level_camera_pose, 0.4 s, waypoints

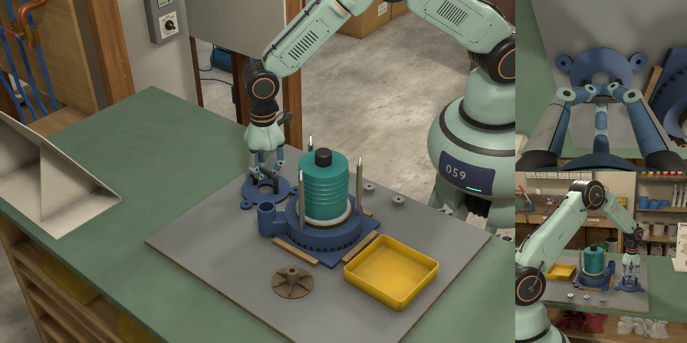R -32 880 1213, 0 100 0, 33 0 -94, 0, tips 0 -7 146, 4 3 146, -8 5 146. Camera 1802, -4 58 81, 100 6 0
R492720553500600500533500406000t500500500i500500500m500500500

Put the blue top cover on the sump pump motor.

R492719553499600500533500406000t500510494i487492491m514492491
